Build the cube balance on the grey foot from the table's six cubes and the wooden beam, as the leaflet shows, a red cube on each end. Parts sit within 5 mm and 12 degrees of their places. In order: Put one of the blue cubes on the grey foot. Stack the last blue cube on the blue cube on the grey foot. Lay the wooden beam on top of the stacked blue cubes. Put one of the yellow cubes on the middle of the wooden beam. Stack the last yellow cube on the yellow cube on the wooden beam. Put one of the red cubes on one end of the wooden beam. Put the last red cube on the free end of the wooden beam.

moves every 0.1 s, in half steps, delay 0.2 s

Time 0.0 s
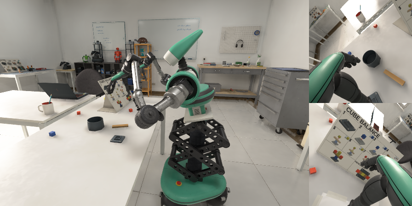C519 R467554591500600499403500525096t515488623i521606624m504606625r487607622l472604602e530563635 L447553477500600500597500476096t515512623i521394624m504394625r487393622l472396602e489568417

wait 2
Li501500500r500511501l500502501
Li502500500m501500500r500542494l502524507
Li502500500m502500500r502563467l506554496
Lr503549448l507560468
Lr502521458l505537455
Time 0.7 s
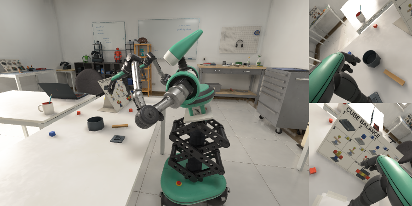C519 R467554591500600499403500525096t515488623i521606624m504606625r487607622l472604602e530563635 L447553477500600500597500476096t515512623i523395624m505394625r487425619l473413608e489568417

Ll501510466
hold
Lr500500498l500498495
Lr500500498l500499497
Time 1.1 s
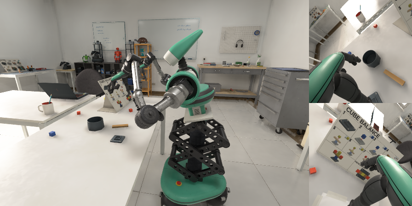C519 R467554591500600499403500525096t515488623i521606624m504606625r487607622l472604602e530563635 L447553477500600500597500476096t515512623i523394624m506394625r490460570l478462564e489568417

Ri501500500r500489501l500498501 Lr500500498l501500498
Ri502500500m501500500r500458494l502476507 Lr500500498l501500499
Rm502500500r502437467l506446496
Rr503451448l507440468
Ri501500500r502479458l505464455 Lr500499499
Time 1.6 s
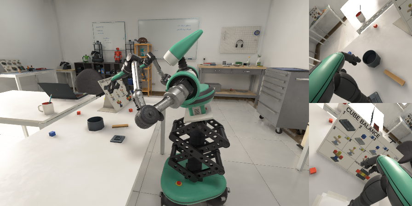C519 R467554591500600499403500525096t515488623i522605624m504606625r487588622l472597606e530563635 L447553477500600500597500476096t515512623i523394624m506394625r490461568l479461560e489568417

Rl501490466
hold
Ri500498501r500501495l500501494
R499504518500498500500t500506501i500491501m500494500e522494514
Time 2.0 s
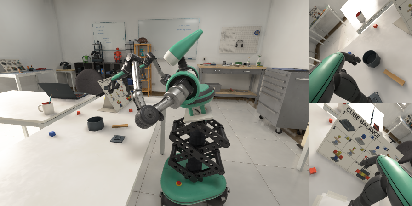C519 R467554591500600499403500525096t515488623i524605624m506606625r490539571l479538566e530563635 L447553477500600500597500476096t515512623i523394624m506394625r490460567l479461560e489568417

R497512546500496500500t500511501i500486501m500488500e557482534
R494522579500496500500t500512501i500488500m500488500e586474546
R492526601500494500500t500513500i500490500m500488500e594482541
R487528612500492500500t500511500i500496500m500489500e586492530
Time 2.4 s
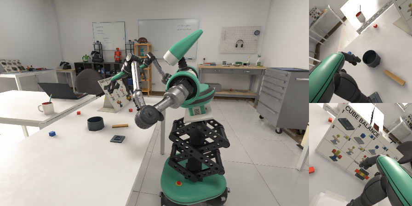C519 R466556595500600500403500523088t515494624i524595626m506600625r490540566l478539560e535561638 L446554477500600500597500476096t515512623i523394624m506394625r490460567l479461560e489568417

R484526615499492502500t500506500i500496500m500495500
R482526614499494502500t500501500i500501500m501500500
R480526613500494500500t500511500i500495500m500496500r500500499l500500499
R478526614502494501500t500502500i500498500m500498500r501500500l501500500e517508503
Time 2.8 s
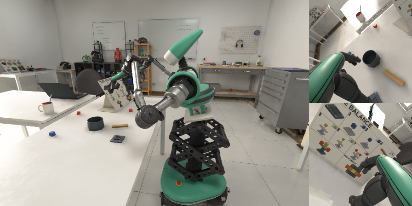C519 R464561617500600499402501519064t515508624i524587626m506586625r490540566l478539560e552559644 L447553477500600500597500476096t515512623i523394624m506394625r490460567l479461560e490568417

R474526612502494501500t500509500i500495500m500494500r500500499l501500499e504510500
R471530610502494501500t500496500i500501500m501500500r500500501l500500501
R469530609502494501500m500501500
R465538607502494501500
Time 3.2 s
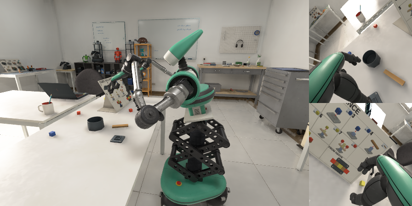C519 R459567640501600499401501514055t515513624i524583626m506584625r491540566l479539559e557560645 L447554477500600500597500476096t515512623i523394624m506394625r490460567l479461560e489568417

R460544599502492501500
R455558589502492501500
R452572577502494501500
R453586551502494501500
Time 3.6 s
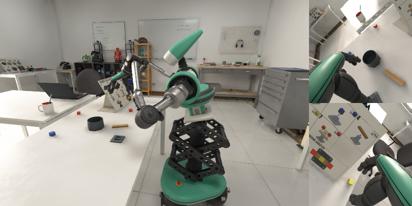C519 R453575662500600500400501509060t515510624i524584626m506584625r490540567l478539560e550561643 L447553477500600500597500476096t515512623i523394624m506394625r490460567l479461560e489568417

R455600523502494501500
R462594499502494501500
R472574484502494501500
R485544482
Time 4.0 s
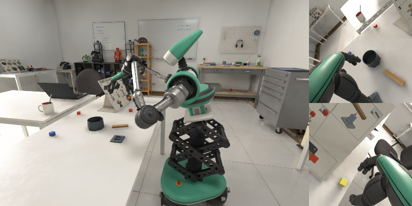C519 R444592674501600500400501505060t515510624i524585626m506584625r490540567l478539560e540565639 L446553477500600500597500476096t515512623i523394624m506394625r490460567l479461560e489568417

hold
hold
hold
R500506500t500501500m500499500
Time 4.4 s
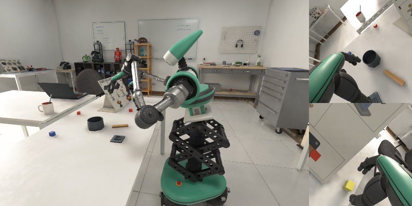C519 R440602671500600500400500502060t515510624i524585626m506584625r490540567l478539560e538568637 L446553477500600500597500476096t515512623i523394624m506394625r490460567l479461560e489568417

R501534498t500505500i500495500m500495500
R502564497i500490500
R499564497499498502500t500505500i500494500m500495500
R498544499t500504500i500495500m500495500
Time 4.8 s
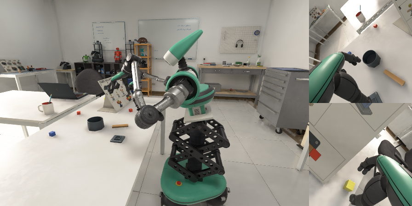C519 R440605671500600500400500502057t515511624i524583626m506583625r490540567l478539560e538569637 L446553477500600500597500476096t515512623i523394624m506394625r490460567l479461560e489568417

R500518500500500500500t500504500m500495500
Rt500504500
Rt500508499i500495499m500496499r500500499l501500499
Rt500501500i500499500m500499500
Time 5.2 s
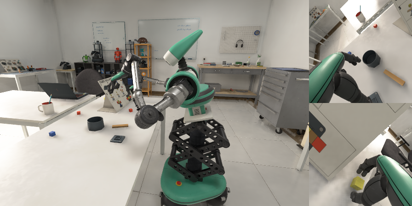C519 R440615671500600500400500501044t515517625i524575626m506576625r490540567l478539560e539573636 L446553477500600500597500476096t515512623i523394624m506394625r490460567l479461560e489568417

R500500500t500501500i500497500m500498500 L497502498t500497501i500506501m500503500
Rt500503500i500496500m500496500 L476516493500504500500t500492501i500511501m500508500e520492477
Ri500495500m500495500 L452534487500510500500t500488501i501514501m500512500e539480460
Rt500504500i500495500m500495500 L429550479500514500500t500488500i501512500m500512500e541484459
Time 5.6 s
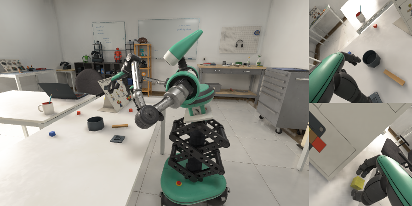C519 R440615671500600500400500501037t515521624i524572626m506573625r490540566l479539559e539573636 L446554477500600500597500476096t515512623i523396625m506395625r490460567l479461560e489568417

Rt500504500i500495500m500496500 L415560475502516501500t500488500i500510500m500512500e528502479
Ri500495500m500495500 L407568473502516501500t500494500i500504500m500505500
Rt500504500i500495500m500495500 L403568473502516501500t500494500i500502500m500505500
Rt500504500i500495500m500495500 L403568473499514502500m500501500r500500499e487532523
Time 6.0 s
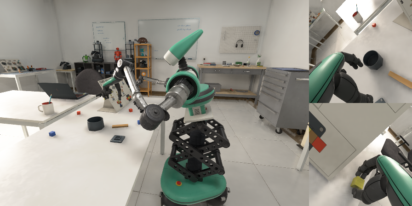C519 R440615671500600500400500501026t515525624i524566625m506567625r490540566l479539559e539573636 L434562473500600500595500467070t515497624i524413626m506410625r490460567l479461560e496566411

Rt500501500i500499500m500499500 L405566474499514502500t500492500i500503500m500503500r500500498l500500498e481532530
Rt500506499i499498499m500499499r500500499 L405568474501516503500t500499500i499500500m500501500r500500499l499500500
Rt500510497i499496498m500497498r500500497l500500498 L403566473501516503500i500500499m500502500l500500501
Rt501512497i499494498m500495498 L405568474501516503500i500499500r500500501l500500501
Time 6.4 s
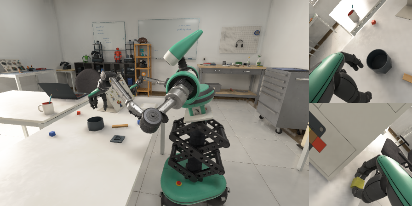C519 R440615671500600500400500501021t515526625i524562626m506563626r490540566l479539559e539573636 L414576468501600500590499457060t515490624i524416626m506414625r490460566l479461559e494572415

R500498500r500500497l501500497 L405566474499516502500
R502488501t501511497i499493498m500494498r500500497 L403566473499514502500
R503476504r500500497l501500498 L405564474501514503500
R508462518r500500497l500500498 L422554479500512504500
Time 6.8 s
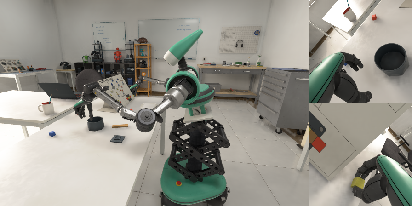C519 R440615671500600500400500501020t515528624i523562625m506563625r490540563l479539557e539573636 L395590463501600500585499447060t515490624i524415625m506415625r490460566l478461560e487574424

R514452536 L444538485498510503500
R524438548r500501497l500500498 L470518492498506503500
R530430549 L489506499
R540424531
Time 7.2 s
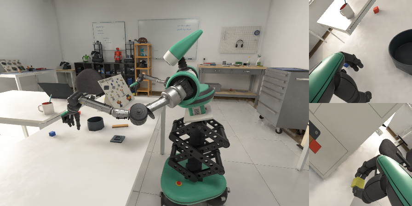C519 R441608674500600500400500502020t515528624i523562625m506563625r491540559l479539554e538570637 L379601458501600500580499440060t515490624i524415626m506415625r490460566l478461560e478571435

R544424504t501512497r499501499l500501499e540476523
R537434466
R527448432 L500498500
R513462411r500501499l500501499
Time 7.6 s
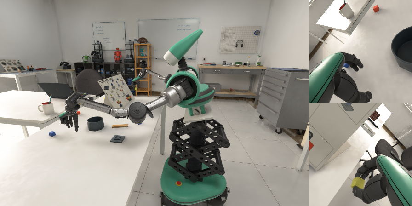C519 R448593681500600500400500502019t515528624i523562625m506563625r490541557l479540552e542564640 L378602458500600500579500439060t515490624i524415626m506415625r490460566l478461560e477571437

R505468409
R499476424
R499482444
R499490469
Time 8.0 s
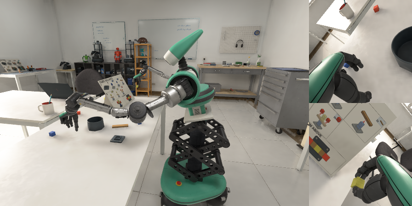C519 R452584665500600501400500502019t515528624i523562625m506563625r490542556l478541551e551564643 L378602458500600500579500439060t515490624i524415626m506415625r490460566l478461560e477570437

hold
hold
hold
B500501500
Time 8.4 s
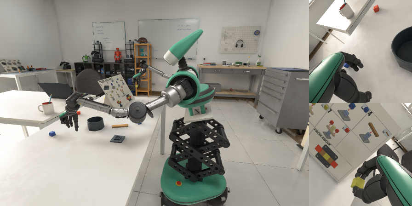C519 R452582658500600500400500502019t515528624i523562625m507563625r490542556l478541551e552564643 L378602458500600500579500439060t515490624i524415626m506415625r490460566l478461560e477570437

B501507496
B502518488
B505532478
R498496492 B507544471
B508555464
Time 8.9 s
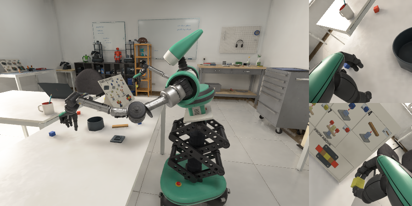C519 R453583657500600499400500503019t515528624i523562625m507563625r490542556l478541551e553564640 L376601459500600500579500438060t515490624i524415626m506415625r490460566l478461560e475570435

B509561460
B511565457
B511566456
B510564457
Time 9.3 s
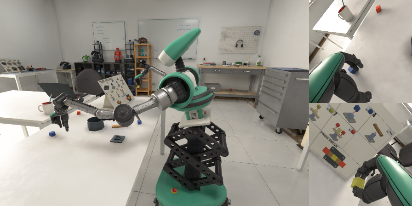C519 R458582648500600500401500512019t515528624i523562625m507563625r490542556l478541551e556564623 L363602458500600500572500431060t515490624i524415626m506415625r490460566l478461560e459570426

B509558462
B508549468
B506538475
B503525483
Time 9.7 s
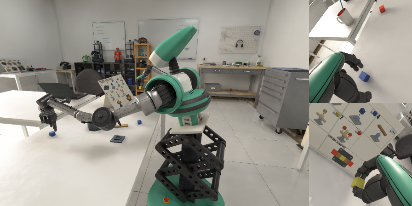C519 R463582637500600500403500524019t515528624i523562625m507563625r490542556l478541551e558564601 L346602460500600500564500423060t515490624i524415626m506415625r490460566l478461560e438570417

hold
Rt502512497r500501499l500501500
hold
hold
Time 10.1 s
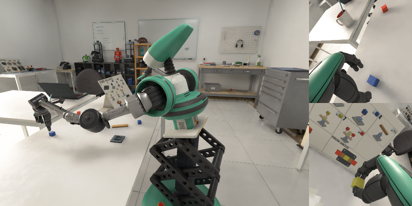C519 R465582632500600500404500529019t515528624i523562625m507563625r490542556l478541551e558564591 L339603461500600500560500420060t515490624i524415626m506415625r490460566l478461560e429570414

hold
hold
hold
hold
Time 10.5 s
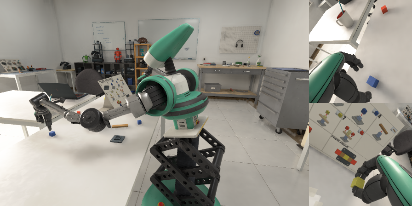C519 R466582633500600500404500529019t516528624i523562625m506563625r490543556l478542551e558564591 L340602462500600500560500420060t515490624i524415626m506415625r490460566l478461560e429570414

hold
hold
L500500500500488500500
L502500501500476500500
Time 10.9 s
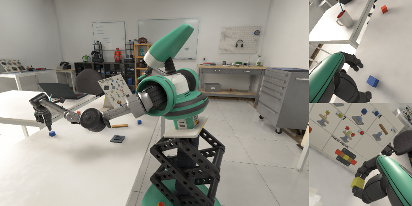C519 R466582633500600500404500529019t516528624i523562625m506563625r490543556l478542551e558564591 L340602462500600500560500420060t515490624i524415626m506415625r490460566l478461560e429570414

L503500502500468500500
L503498502500464500500
L503500502500462500500
L503500502500462500500
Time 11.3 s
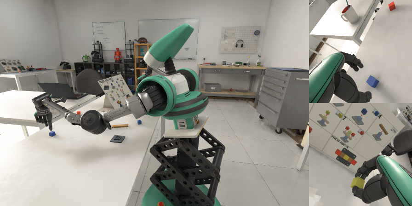C519 R466582633500600500404500529019t516528624i523562625m506563625r490543556l478542551e558564591 L340602462500600500570500429060t515490624i524415626m506415625r490460566l478461560e431572411

L503500502500462500500
L502498501500464500500
L502500501500468500500
L502500501500476500500
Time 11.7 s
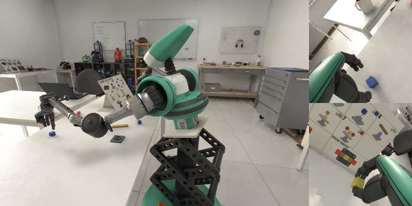C519 R466582633500600500404500529019t516528624i523562625m506563625r490543556l478542551e558564591 L341602462500600500587500450060t515490624i524415626m506415625r490460566l478461560e432575409

L502500501500486500500
hold
hold
L502528501498500499500t500497500i500502500m500503500
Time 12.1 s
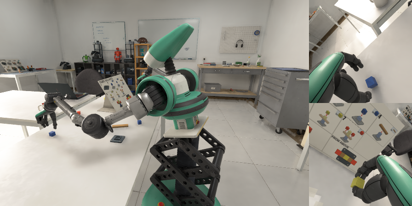C519 R466582633500600500404500529019t516528624i523562625m506563625r490543556l478542551e558564591 L341602462500600500594500466060t515490624i524415626m506415625r490460566l478461560e433576409

L503554502499498497500t500495500i500508500m500508500
L504560500t500495500i500510500m501505500
Rt501512497i500494499 L502540501t500496500i500505500m501505500
L502520501t500496500i500503500m500504500
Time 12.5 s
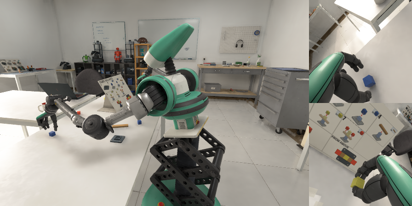C519 R466582633500600500404500529019t516528624i523562625m506563625r490543556l478542551e558564591 L341608462501600499594499467055t515488624i524418626m506419625r490460566l478461560e433578410

Lt500496500
Lt499500500m500501500
Lt500495499i500504499m500503499r500500499l501500499
Lt500498500i500503500m500503500r500499500l501500500
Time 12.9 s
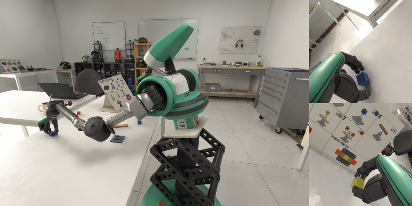C519 R466582633500600500404500529019t516528624i524562626m507563625r490543556l478542551e558564591 L341613463501600500594499467043t515483624i524425626m506425625r490460566l478461560e434580410

Lt500496500i500505500m500505500r500500501
Lt500497500i500504500m500504500r500500501
Lt500496500i500505500m500505500
Lt500496500i500505500m500505500
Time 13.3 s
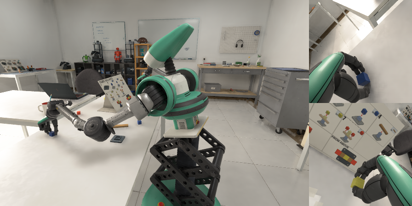C519 R466582633500600500404500529019t516528624i524562626m507563625r490543556l478542551e558564591 L341613463501600500594499467035t515479624i524430625m506429625r490460566l479461560e434580410

Lt500496500i500505500m500505500
Lt500496500i500505500m500505500
Lt500496500i500505500m500505500
Lt500499500i500505500m500505500
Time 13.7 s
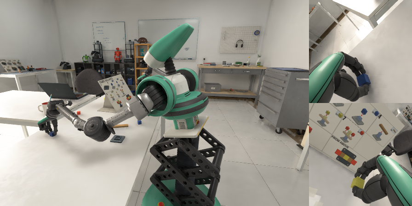C519 R466582633500600500404500529019t516528624i524562626m507563625r490543556l478542551e558564591 L341613463501600500594499467024t515475624i524436625m506435625r490460566l479461560e434580410

Lt500497499i500501499m500501499r500500499
Lt500492498i499502498m500502498r500500498l500500498
Lt501487497i499503498m500503498r500500497l500500497
Li499505499r500500497
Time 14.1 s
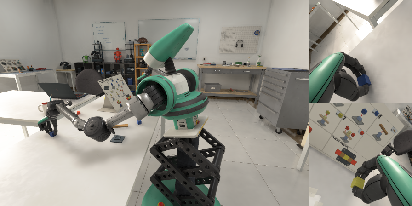C519 R466582633500600500404500529019t516528624i524562626m507563625r490543556l478542551e558564591 L341613463501600500594499467022t515475624i524438625m506438625r490460566l479461560e434580410

Lm500505499r500500497l501500497
L500498500m499505498r500500497
L500490500r500500497l501499498
L503480499r500500497l500500498
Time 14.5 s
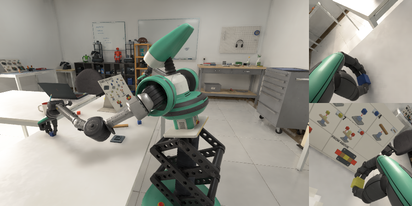C519 R466582633500600500404500529019t516528624i524562626m507563625r490543556l478542551e558564591 L341613463501600500594499467020t515472624i523438625m507437625r490460562l479461556e434580410

L522474498
L542474498r500499497l500500498
L563474499
L572472499e520502447
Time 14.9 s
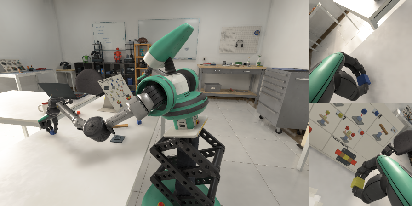C519 R466582633500600500404500529019t516528624i524562626m507563625r490543556l478542551e558564591 L344609463501600500594499467020t515473624i523438625m506438625r490460559l479461554e434579408

L564476500r499499499l500499499
L548484500
L528492500
Lr500499499l500499499
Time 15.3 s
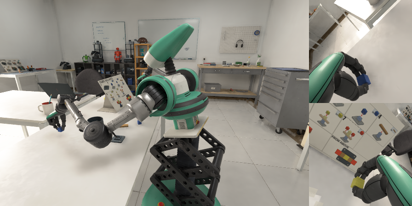C519 R466582633500600500404500529019t516528624i524562626m507563625r490543556l478542551e558564591 L357604462500600500594500467020t515473624i523438625m506438625r490459557l479460552e438580399

hold
hold
B497500504
B487498514
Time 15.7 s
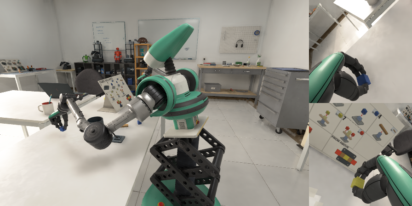C519 R466582633500600500404500529019t516528624i524562626m507563625r490543556l478542551e558564591 L359604462501600500594499467020t515473624i523438625m506438625r490458556l478458551e439580397

B472494529
B458491543
B447488554
B441487562
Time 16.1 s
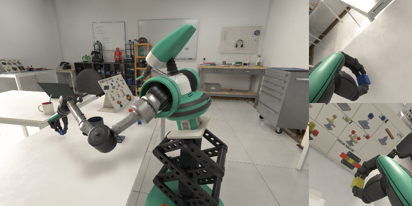C519 R462583626500600499403501523019t516528624i524562626m507563625r490543556l478542551e558564590 L365605450501600499596498472020t515472624i523438625m506438625r490458556l478458551e447580391

B438486565
B440486563
B446487557
B456490548
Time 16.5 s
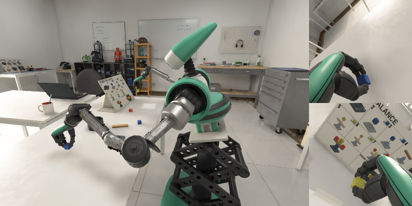C519 R460582602500600500400500507019t516528624i524562626m507563625r490543556l478542551e559564584 L394604412501600500599499489020t515473624i523438625m506438625r490458556l478458551e482580369

B468494534
L495504502 B482497518
hold
hold
